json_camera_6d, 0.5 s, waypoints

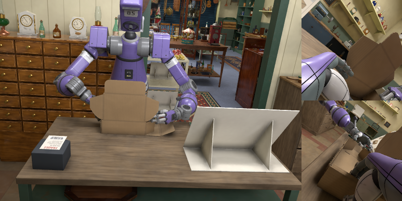R -249 92 1426, 11 93 34, 99 -11 -4, 28, tips 15 26 124, 24 68 125, 7 69 125, -10 40 66. L -1 79 1427, -100 2 -1, -2 -22 97, 67, tips 18 -6 125, 21 -87 126, 4 -89 124, -10 -41 64. Base. Camera 630, 7 -94 -33
{"right": {"position": [-0.249, 0.092, 1.426], "rotation": [0.006, -0.340, 0.940, 0.993, -0.106, -0.045], "gripper": 0.028, "thumb": [0.015, 0.026, 0.124], "index": [0.024, 0.068, 0.125], "middle": [0.007, 0.069, 0.125], "ring": [-0.010, 0.040, 0.066]}, "left": {"position": [-0.001, 0.079, 1.427], "rotation": [-0.014, -0.975, -0.222, -0.017, -0.222, 0.975], "gripper": 0.067, "thumb": [0.018, -0.006, 0.125], "index": [0.021, -0.087, 0.126], "middle": [0.004, -0.089, 0.124], "ring": [-0.010, -0.041, 0.064]}, "base": [0.000, 0.000, 0.000]}

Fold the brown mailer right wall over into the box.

{"right": {"position": [-0.247, 0.093, 1.425], "rotation": [0.006, -0.342, 0.940, 0.987, -0.147, -0.060], "gripper": 0.023, "thumb": [0.015, 0.029, 0.124], "index": [0.024, 0.064, 0.125], "middle": [0.006, 0.069, 0.125], "ring": [-0.010, 0.041, 0.067]}, "left": {"position": [-0.003, 0.085, 1.430], "rotation": [-0.021, -0.973, -0.228, -0.016, -0.228, 0.974], "gripper": 0.072, "thumb": [0.007, 0.000, 0.124], "index": [0.021, -0.086, 0.126], "middle": [0.004, -0.087, 0.126], "ring": [-0.010, -0.041, 0.063]}, "base": [0.000, 0.000, 0.000]}
